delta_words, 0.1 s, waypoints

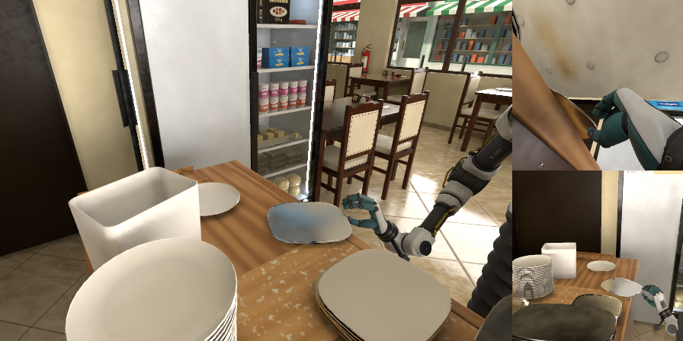R 270 480 731, -99 -9 9, 9 -99 -6, 25, tips 15 27 124, 21 66 126, 4 67 125, -12 68 122, -28 70 109. Camera 483, 0 42 91, 100 1 0

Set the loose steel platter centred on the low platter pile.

R left 30 near 15 tipaway 0 close 8t500506498i500496499m500498499r500499500l500498500
